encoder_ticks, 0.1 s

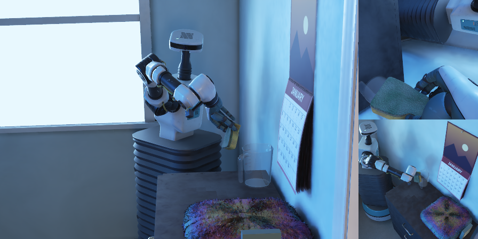R joints -26 142 69 7 88 -14, 552 -299 1100, 56 48 -68, -82 45 -35, 36, tips 15 17 125, 21 69 126, 4 66 126, -12 60 122, -28 61 110. Torso joints 225. Camera 1654 -1702 1605, -67 69 -25, 72 69 -3
1747,3664,2830,2125,3048,1894,36,15,17,125,21,69,126,4,66,126,-12,60,122,-28,61,110,225

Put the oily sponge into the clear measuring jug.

1762,3661,2877,2215,2990,1999,21,15,26,124,21,64,126,4,63,125,-12,59,122,-28,62,110,225
